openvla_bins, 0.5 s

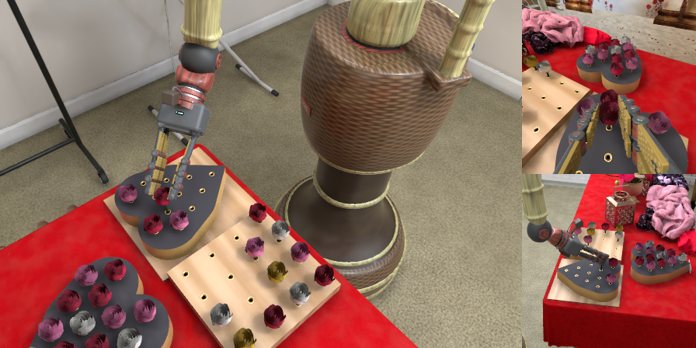R -195 28 802, -25 97 -7, -96 -24 15, 30. Camera 747, 0 -65 -76

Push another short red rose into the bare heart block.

128 143 146 128 128 128 52
